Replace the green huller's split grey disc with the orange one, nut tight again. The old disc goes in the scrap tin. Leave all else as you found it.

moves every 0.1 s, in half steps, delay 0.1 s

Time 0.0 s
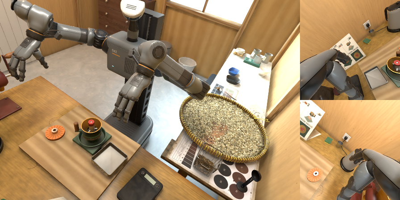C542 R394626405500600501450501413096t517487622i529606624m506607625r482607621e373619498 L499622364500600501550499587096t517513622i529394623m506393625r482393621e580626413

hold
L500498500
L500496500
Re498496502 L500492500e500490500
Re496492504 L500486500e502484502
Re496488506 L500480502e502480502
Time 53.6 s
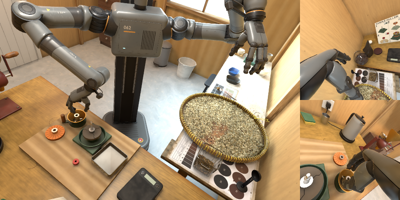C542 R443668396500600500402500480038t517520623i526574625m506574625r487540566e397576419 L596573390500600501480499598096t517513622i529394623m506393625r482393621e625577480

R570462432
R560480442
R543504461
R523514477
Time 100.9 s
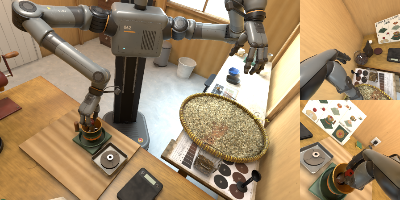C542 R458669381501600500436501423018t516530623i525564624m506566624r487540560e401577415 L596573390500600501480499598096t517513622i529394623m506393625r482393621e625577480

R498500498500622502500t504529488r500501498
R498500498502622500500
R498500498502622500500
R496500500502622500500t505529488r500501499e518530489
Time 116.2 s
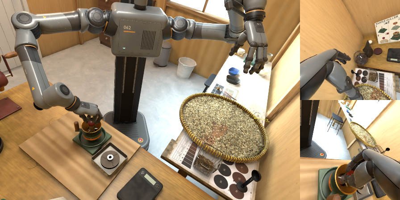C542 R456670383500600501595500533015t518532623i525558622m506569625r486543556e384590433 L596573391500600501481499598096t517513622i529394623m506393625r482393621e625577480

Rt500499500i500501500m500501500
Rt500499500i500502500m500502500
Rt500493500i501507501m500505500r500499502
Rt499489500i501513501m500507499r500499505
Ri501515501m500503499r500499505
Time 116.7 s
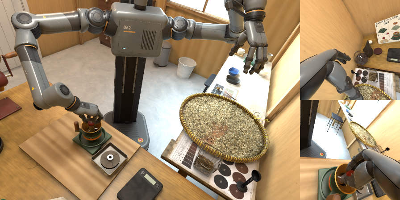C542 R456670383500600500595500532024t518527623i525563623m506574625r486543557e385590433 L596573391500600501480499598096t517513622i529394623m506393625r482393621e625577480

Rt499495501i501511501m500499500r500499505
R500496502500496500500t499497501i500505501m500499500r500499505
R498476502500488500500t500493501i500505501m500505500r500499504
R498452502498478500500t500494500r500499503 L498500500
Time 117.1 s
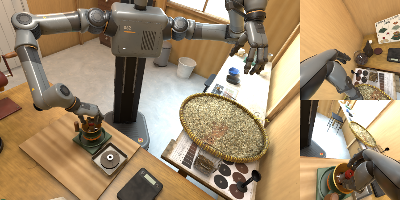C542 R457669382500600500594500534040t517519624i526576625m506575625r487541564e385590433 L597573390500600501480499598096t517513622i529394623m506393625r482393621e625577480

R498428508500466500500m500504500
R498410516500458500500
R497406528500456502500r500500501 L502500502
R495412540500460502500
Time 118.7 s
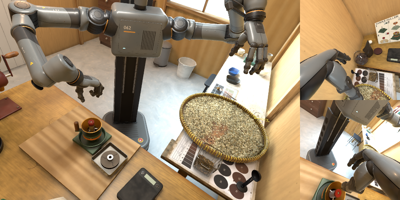C542 R455640392500600500569500573049t517514624i527579625m506580625r487540567e384580434 L596573390500600501481499598096t517513622i529394623m506393625r482393621e625577480

done
